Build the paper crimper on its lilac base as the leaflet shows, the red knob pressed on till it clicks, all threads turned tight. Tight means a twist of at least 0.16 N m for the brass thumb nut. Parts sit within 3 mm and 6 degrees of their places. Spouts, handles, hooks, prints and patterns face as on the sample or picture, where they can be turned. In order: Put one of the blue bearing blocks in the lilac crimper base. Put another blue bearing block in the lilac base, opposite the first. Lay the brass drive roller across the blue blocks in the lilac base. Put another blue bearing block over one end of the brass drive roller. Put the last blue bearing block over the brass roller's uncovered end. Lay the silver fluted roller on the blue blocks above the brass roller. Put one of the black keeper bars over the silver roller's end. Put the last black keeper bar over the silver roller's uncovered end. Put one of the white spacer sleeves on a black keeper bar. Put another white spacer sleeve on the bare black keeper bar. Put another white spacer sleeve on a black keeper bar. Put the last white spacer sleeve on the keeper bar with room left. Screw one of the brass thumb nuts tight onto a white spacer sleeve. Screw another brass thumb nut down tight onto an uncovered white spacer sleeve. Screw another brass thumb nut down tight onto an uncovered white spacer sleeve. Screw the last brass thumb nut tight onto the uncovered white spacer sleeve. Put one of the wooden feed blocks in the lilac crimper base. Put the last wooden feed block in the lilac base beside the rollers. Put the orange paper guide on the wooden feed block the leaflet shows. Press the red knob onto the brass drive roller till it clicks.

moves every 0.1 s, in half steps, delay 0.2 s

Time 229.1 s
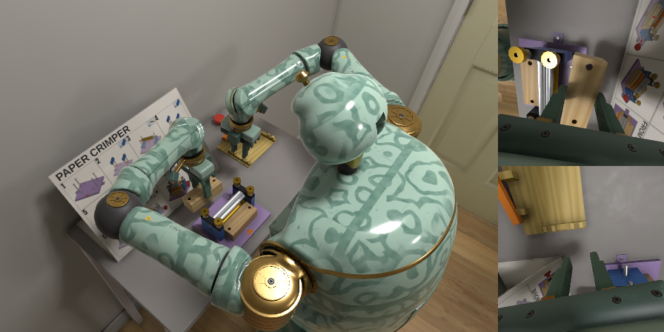C551 R490726450496600502583505444029e555656478 L467726409511599489429516568043e435655347

R481526604498494497500 L509512506
R482526602498494497500
R480524598 L501498497500500500500
R482520584502496499500
R488514561502496499500
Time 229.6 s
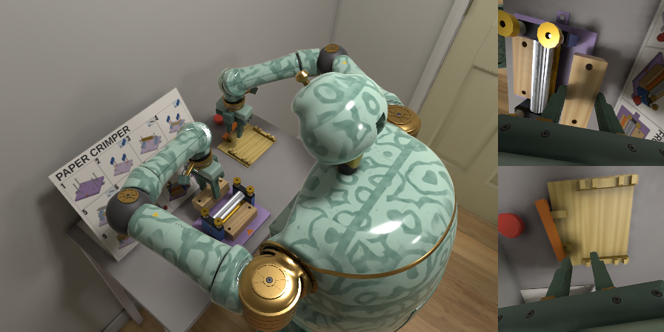C551 R485734480500600500586500449029e556664478 L470731412513599489424517563043e438660352

R493508536
R496502515500500500500
hold
R498498497
hold
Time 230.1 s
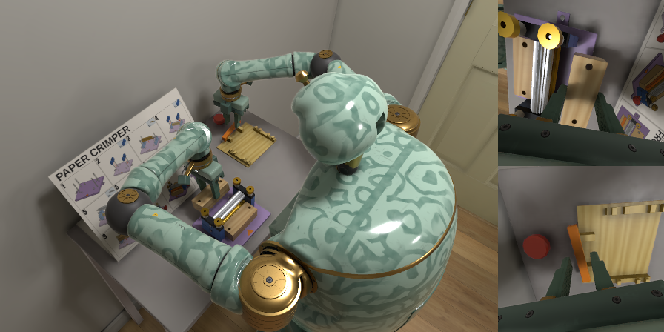C551 R484737489501600499587499450029e553666477 L470731412513599489424517562043e438660352

hold
hold
hold
L502498499
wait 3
R499514498 L510504490
R497526499501498502500 L519510482
R499530498 L521516481499500498500
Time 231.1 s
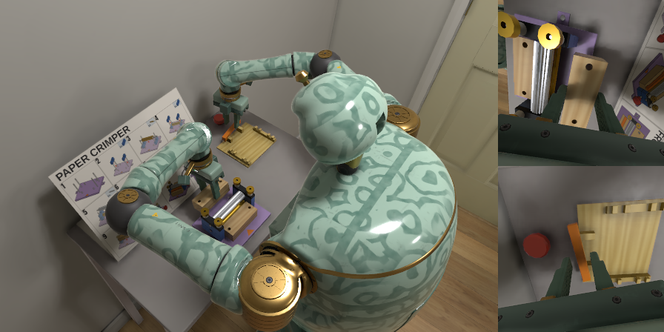C551 R483737489501600500587499450029e553666477 L470731412513599489424517562043e438660352

R502524499500500500477 L520518484
R502514499500500500500 L514520488500500500500
R500506500 L507520493501500502500
L503518498501500502500
L503514498
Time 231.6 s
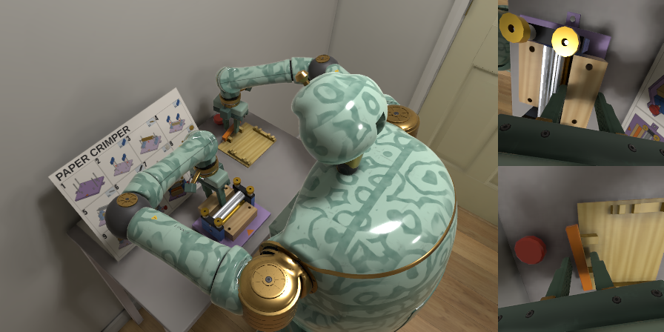C551 R483743489500600500587500451029e552670476 L475736408514598489424518562043e437663351

R502498499 L502508499503500501500
L502502499
hold
hold
hold
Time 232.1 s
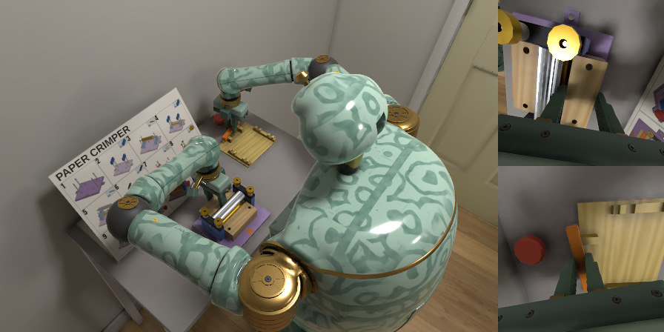C551 R483743489500600500587500451014e552670476 L475739408513599490424516563043e437664350

hold
L502500499500500500510
L502500499500500500504
R501486497 L503498498
R501462494 L498496501
R502450474500502500500 L497490502
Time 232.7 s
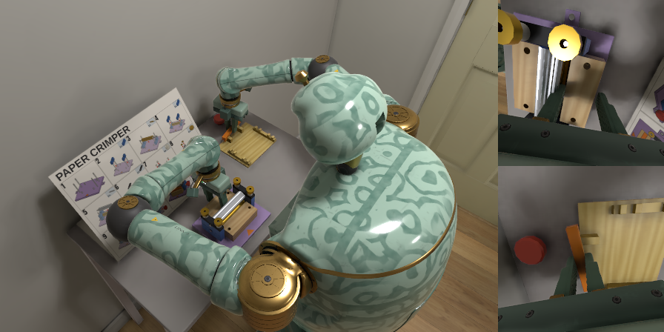C551 R483742489500600500587500451014e552670476 L475739408513599490424516563047e438664350

R507450439500504500500 L497480502
R510458408500504500500 L495466503
R511462396499504498500 L495454503
R512468390499506498500 L496446501
R510470387499506498500 L497442495502500499500
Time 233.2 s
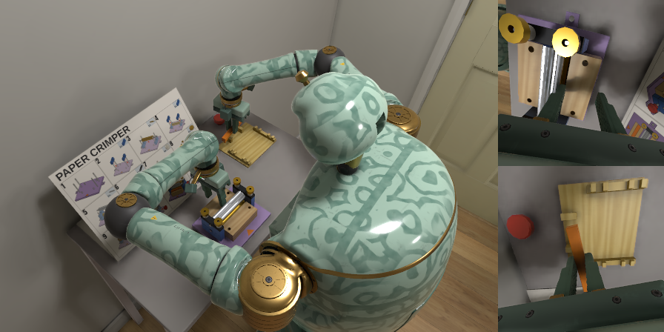C551 R484731475499600501586501448014e555664478 L474734408513599490424516563047e437662350

R510470387497506499500 L491448472508498497500
R509470388497506499500 L482460437514498495500
R509470388499506498500 L473468410520498494500
R507468386500506500500 L470470399523498492500
R509470385500506500500e452462475 L469472398523498492540
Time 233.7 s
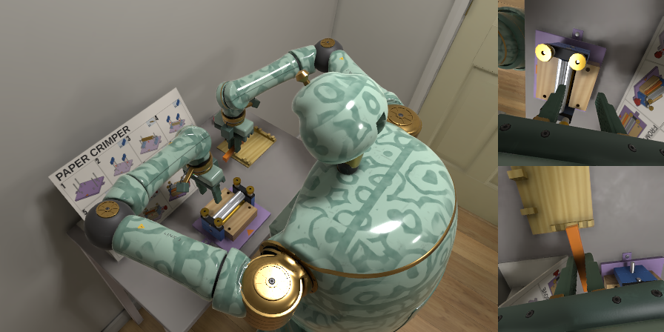C551 R487723444500600500582500443014e550655477 L470720398515599500423512563047e430654334

R510470387e443458466 L471474396523498492540
R511472388499504498500 L470474399523500492540
R511474388499506498500 L473474403523500492513
R514482389497506499500 L476478418520498494500
R517492389498506501500 L482484437514498495500
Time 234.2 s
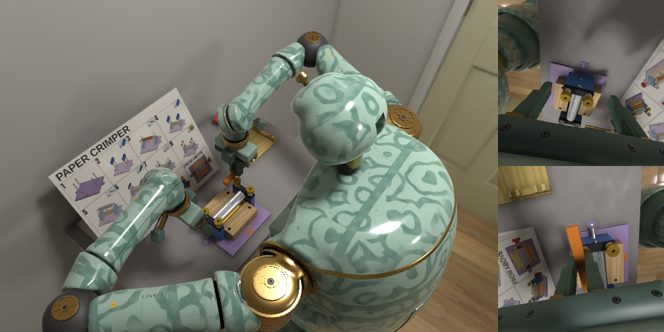C551 R489716415500600501580501439014e536645468 L462713372523595522423503564090e429657291

R515518405498506501500 L490490463508500497500
R510554433 L496496483
R506572462
R503562486 L501500502
R502538496
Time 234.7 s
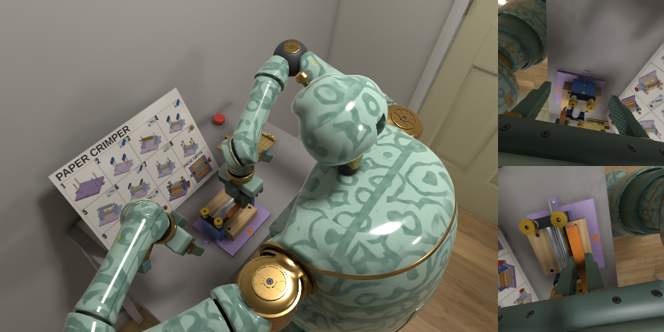C551 R492724394500600500577500436014e522648456 L460711363524593529423500564090e434658276

R502516499
hold
hold
R494512506502500499500
R490524510
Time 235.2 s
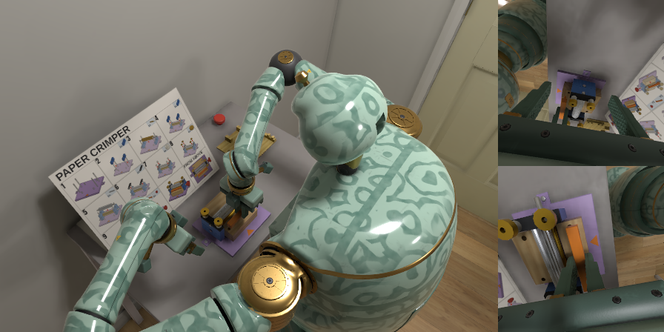C551 R492729394500600500577500436014e522651456 L460711363524593529423501564090e434658276

R491528508
R497524502
R500520500
R502518499
hold
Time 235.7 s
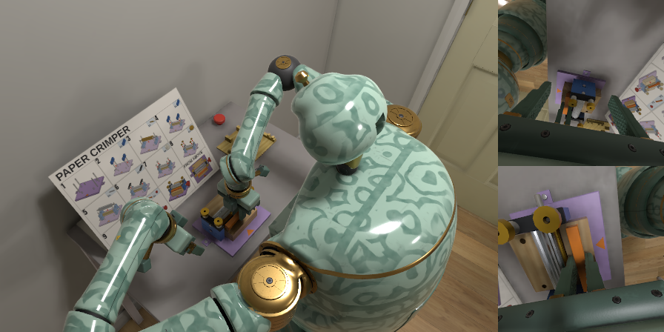C551 R490735395500600501577500436014e521656456 L460711363524593529423501564090e434658276

hold
hold
R500500500500500500510
hold
hold
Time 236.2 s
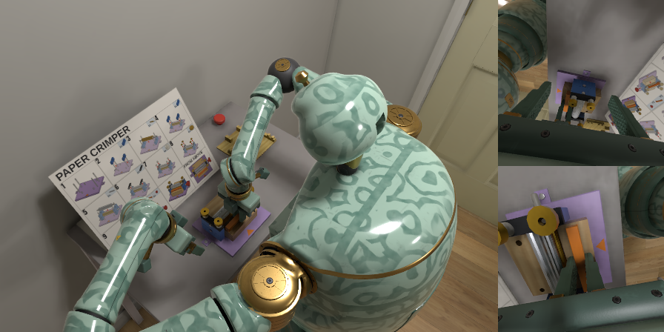C551 R490737395500600501577500436024e521657456 L460711363524593529423501564090e434658276

hold
R502486499
R502462499
R503438512502498499500
R509420530505494497500e523442516
R517430561510488493500e536448529
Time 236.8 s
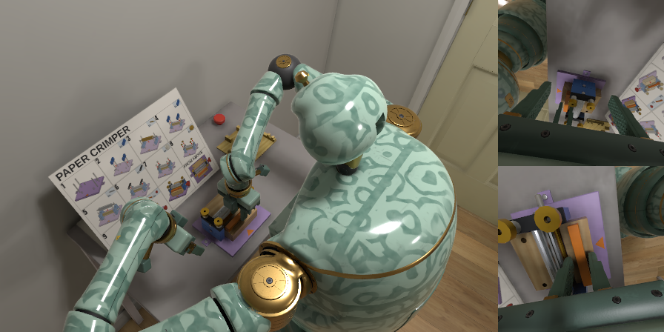C551 R490732395500600501577500437024e521655456 L460711363524593529423501564090e434658276

R526458591515482490500e546462536
R529484611518478488533e554478543
R529494618520476487500e550490538
R522502618523476487500
R504508620524478489500
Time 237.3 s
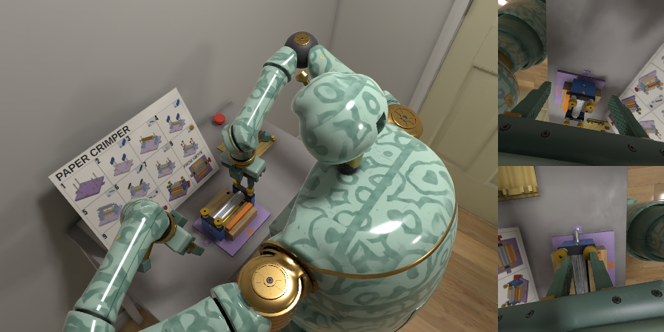C551 R496719419507599514587501450057e534643466 L460711363524593529423501564090e434658276

R484512619523478492500
R471516618524478493500
R462516615525478495500
R459516615525476498500
R459516615525476498500
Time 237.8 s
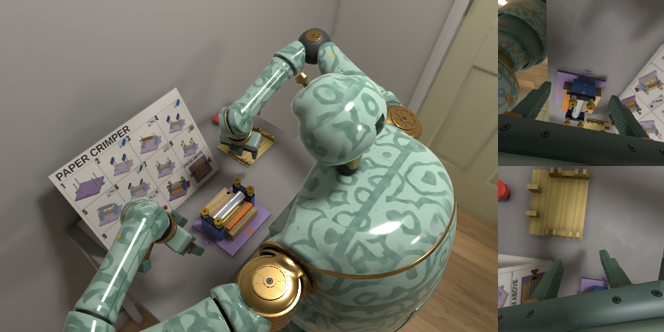C551 R492722449510593535595502468057e541646471 L460711363524593529423501564090e434658276

R460514616525476498500
R459514615527478496500
R459514615525478498500
R456514614525476498500
R458514616525476498500
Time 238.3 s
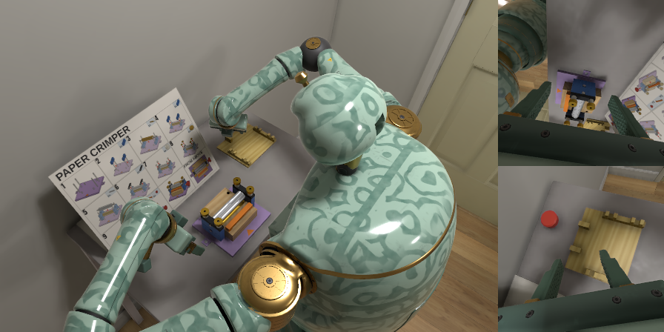C551 R483726475504585553599503487057e543653473 L460711363524593529423501564090e434658276

R460516609524476496500
R463522602524478496500
R471530578519482499500
R483540543512490499500
R494534516
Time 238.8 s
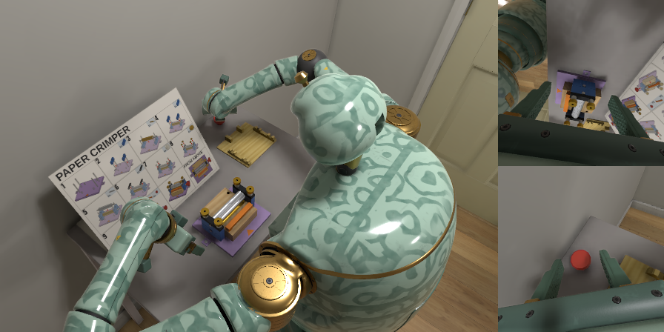C551 R472731505495572569600500507057e541664472 L460711363524593529423501564090e434658276

R499518503
hold
hold
hold
R500514500
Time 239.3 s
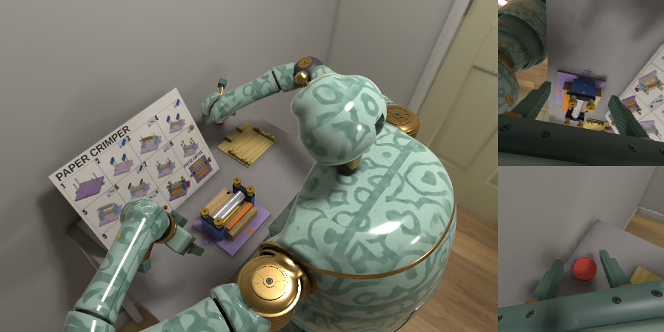C551 R471736507494570571600500509057e540667471 L460711363524593529423501564090e434658276

R501528502
R502536499
R502536499
R500530500
R502524499
R500512500e496502493
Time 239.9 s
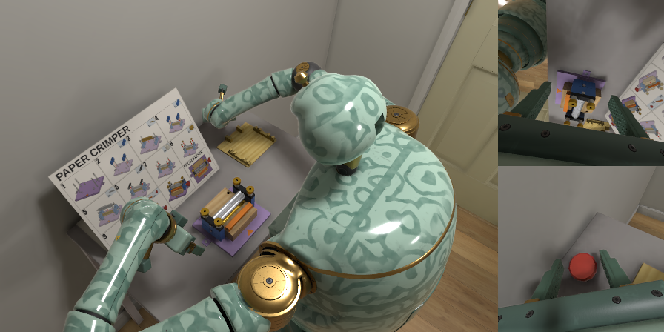C551 R471744507494570571600500509057e539672470 L460711363524593529423501564090e434658276

hold
hold
R502502499500500500474
hold
hold
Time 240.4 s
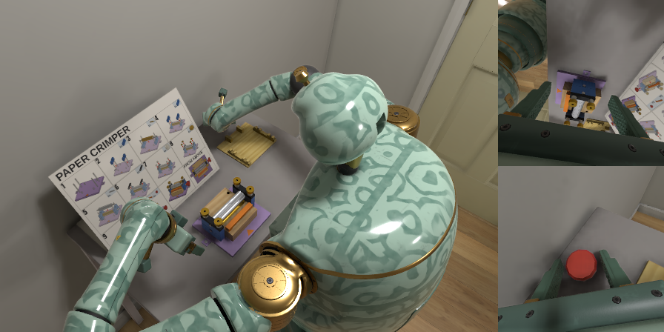C551 R471746507494570571600500509057e538673469 L460711363524593529423501564090e434658276

hold
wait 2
R502474499
R506450494496502501500
R518438469481508501500
R531444438464518500500
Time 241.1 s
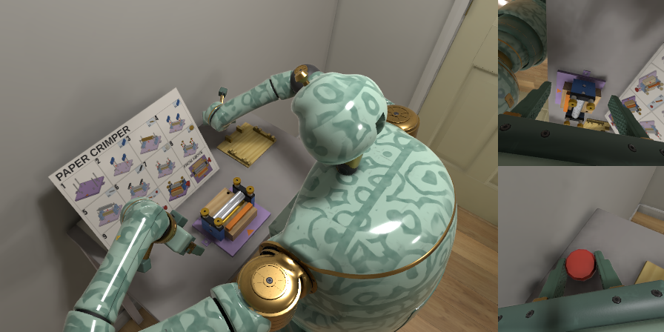C551 R471743507494570571600500509042e539672469 L460711363524593529423501564090e434658276

R543460410450526500500
R550480391439530503500e536466521
R551498383435530508500e546480522
R552506380433530512500e557496524
R550510381434530513500
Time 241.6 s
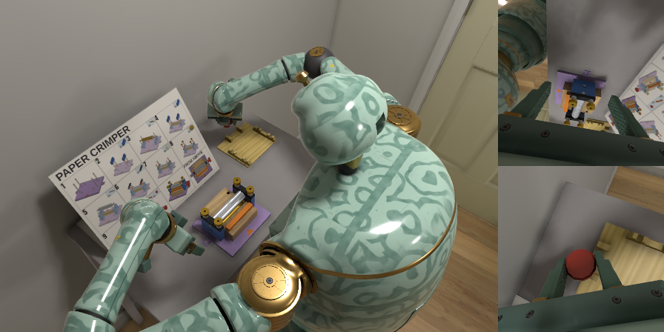C551 R480733487501592539599503490042e547662475 L460711363525593529423501564090e434658276

R547514381435530518500
R546514379436532519500
R547512381436530519500
R544510383436530524500
R541510385439530527500
